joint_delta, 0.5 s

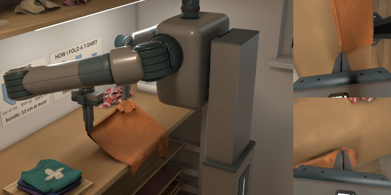R joints 75 49 -87 127 -104 89 107, 473 -218 156, 0 0 -100, -47 -88 0, 4. L joints 78 29 -98 122 -106 84 5, 464 81 121, 0 0 -100, -100 0 0, 3. Torso joints 796. Base. Camera -535 1322 892, 47 -80 -37, -87 -50 -1

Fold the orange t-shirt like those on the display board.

R500499500495500499497502 L500500500495501499496502 B500500500
